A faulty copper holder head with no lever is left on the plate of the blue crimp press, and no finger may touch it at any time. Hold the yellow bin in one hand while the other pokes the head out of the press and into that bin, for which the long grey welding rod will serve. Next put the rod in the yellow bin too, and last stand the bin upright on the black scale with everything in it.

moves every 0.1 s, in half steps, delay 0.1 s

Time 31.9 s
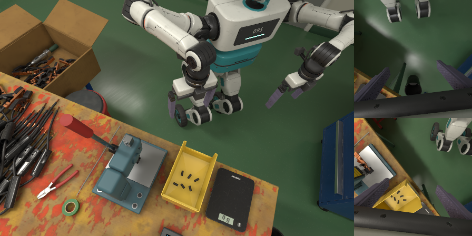C562 R528666342500600500592500538128e482609401 L630681365500600500592500539128e684623415

R500538500e500540500 L500538500e500538500
R500540500e500540500 L500540500e500540500
R500540500e500540500 L500540500e500540500
R500538500e500538500 L500538500e500538500
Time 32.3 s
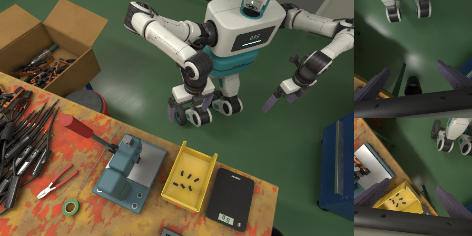C562 R528675342500600500592500538128e482618401 L630690365500600500592500539128e684632415

R500536500e500536500 L500536500e500536500
R500534500e500536500 L500536500e500536500
R500538500e500538500 L500538500e500538500
R500540500e500540500 L500540500e500540500
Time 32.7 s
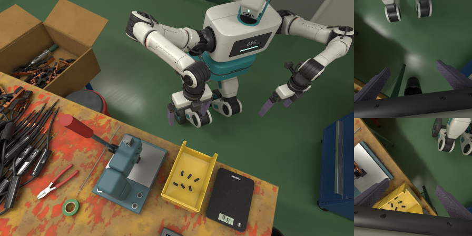C562 R528683342500600500592500538128e482626401 L630698365500600500592500539128e684640415

R500540500e500540500 L500538500e500540500
R500536500e501538501 L500536500e500538500
R500540500e500540500 L500540500e500540500
R500540500e500540500 L500540500e500540500
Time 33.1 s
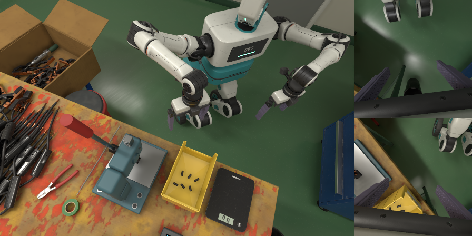C562 R528692342500600500592500538128e482635401 L630706365500600500592500539128e684649415

R500538500e500540500 L500540500e500540500
R500538500e500540500 L500538500e500538500
R500536500e501538501 L500536500e500538500
R500530500e503536503 L500530500e499536501
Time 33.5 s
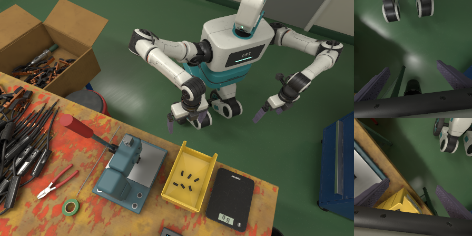C562 R528701342500600500592500538128e482644401 L630715365500600500592500539128e684658415

R500522500e503528503 L500522500e499526501
R500512500e501514501 L500512500e499514501
R500504500
hold
